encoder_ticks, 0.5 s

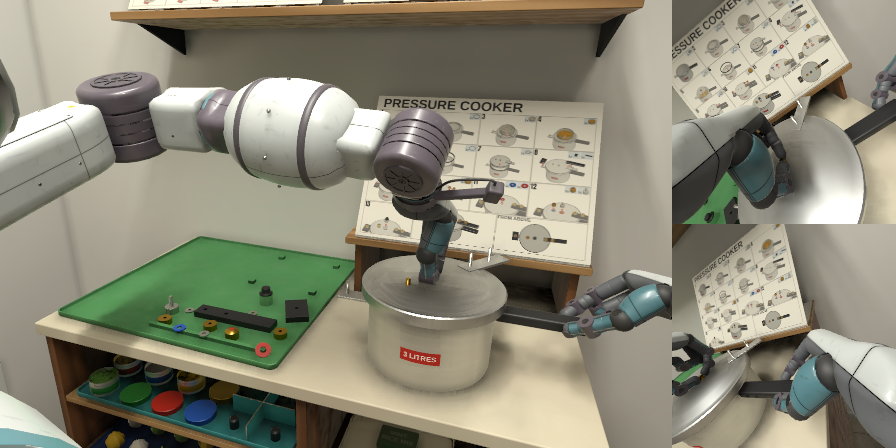R joints 98 61 -53 82 125 -59 10, 827 -321 109, -21 80 -57, 97 25 -1, 11, tips 22 37 153, 23 80 154, 9 55 78. L joints 142 16 -96 99 66 -91 96, 775 -114 145, 4 2 -100, -97 -23 -5, 0, tips 25 -43 133, 27 -70 136, 9 -56 79. Torso joints 290. Base. Camera 137 -352 455, 79 52 -32, 56 -83 1
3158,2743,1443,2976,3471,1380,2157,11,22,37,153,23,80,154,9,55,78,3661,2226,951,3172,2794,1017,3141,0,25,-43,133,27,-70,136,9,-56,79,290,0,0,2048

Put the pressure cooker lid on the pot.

3158,2743,1444,2975,3471,1379,2156,0,24,66,143,28,50,143,9,55,78,3661,2227,951,3173,2793,1017,3142,21,25,-28,135,25,-87,135,9,-54,90,290,0,0,2048
